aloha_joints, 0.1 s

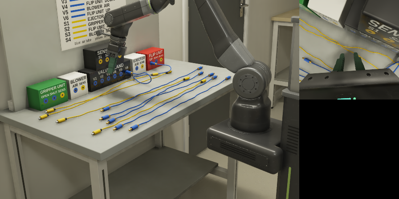R joints -21 41 68 9 58 -21, 649 189 103, 16 21 -96, 62 -78 -7, 26. Torso joints 406. Base. Camera -733 1213 589, 70 -63 -35, -68 -73 -4
[-0.363, 0.716, 1.184, 0.165, 1.015, -0.368, 0.24, 0.406, 0.000, 0.000, 0.000]

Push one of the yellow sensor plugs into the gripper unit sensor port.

[-0.435, 0.736, 1.148, 0.192, 1.015, -0.465, 0.24, 0.406, 0.000, 0.000, 0.000]
